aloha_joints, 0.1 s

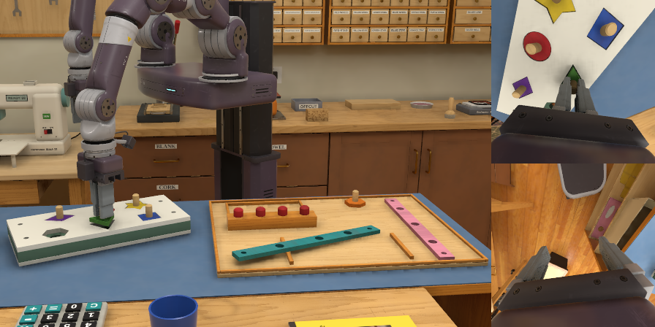R joints -12 11 38 118 0 13 12, 323 -133 167, 0 0 -100, 0 100 0, 94. L joints 21 53 21 78 0 28 -9, 480 350 74, 0 0 -100, -20 98 0, 13. Torso joints 848. Base. Camera 925 1455 501, -57 -77 -27, -80 60 0
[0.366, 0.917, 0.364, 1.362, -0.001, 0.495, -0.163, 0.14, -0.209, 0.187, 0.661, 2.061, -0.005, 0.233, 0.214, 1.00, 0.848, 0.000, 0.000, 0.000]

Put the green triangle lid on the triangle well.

[0.366, 0.919, 0.364, 1.362, -0.001, 0.495, -0.167, 0.00, -0.209, 0.188, 0.661, 2.060, -0.005, 0.233, 0.214, 1.00, 0.848, 0.000, 0.000, 0.000]
